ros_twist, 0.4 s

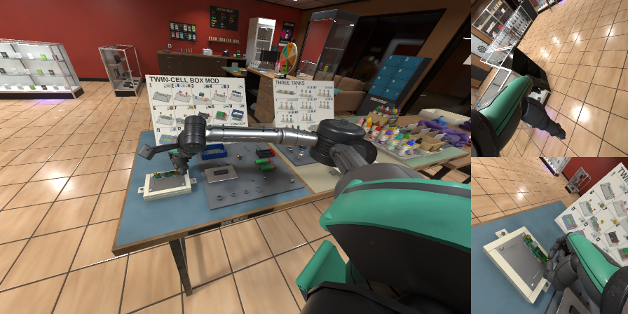R 535 -196 35, 5 -2 -100, 100 -3 5, 0, tips 17 37 105, 19 56 108, 7 44 73, -10 41 64, -22 40 58. L 477 359 298, 0 0 -100, -85 -53 0, 96, tips 15 12 123, 21 -106 124, 4 -106 125, -13 -107 122, -28 -104 102. Base. Head -40 30. Camera 131 -59 398, 58 -56 -59, -64 -76 9

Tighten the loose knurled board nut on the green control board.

right_twist: {linear: {x: 0.000, y: 0.000, z: 0.000}, angular: {x: 0.00, y: 0.00, z: 0.00}}
right_gripper: {position: 0.005}
right_thumb: {thumb_x: -0.003, thumb_y: -0.020, thumb_z: 0.005}
right_index: {index_x: 0.000, index_y: 0.022, index_z: 0.005}
right_middle: {middle_x: 0.000, middle_y: 0.000, middle_z: 0.000}
right_ring: {ring_x: 0.000, ring_y: 0.000, ring_z: 0.000}
right_little: {little_x: 0.000, little_y: 0.000, little_z: 0.000}
left_twist: {linear: {x: 0.000, y: 0.000, z: 0.000}, angular: {x: 0.00, y: 0.00, z: 0.00}}
left_gripper: {position: 0.096}
left_thumb: {thumb_x: 0.000, thumb_y: 0.000, thumb_z: 0.000}
left_index: {index_x: 0.000, index_y: 0.000, index_z: 0.000}
left_middle: {middle_x: 0.000, middle_y: 0.000, middle_z: 0.000}
left_ring: {ring_x: 0.000, ring_y: 0.000, ring_z: 0.000}
left_little: {little_x: 0.000, little_y: 0.000, little_z: 0.000}
cmd_vel: {linear: {x: 0.000, y: 0.000}, angular: {z: 0.000}}
head: {pan: 0.00, tilt: 0.00}
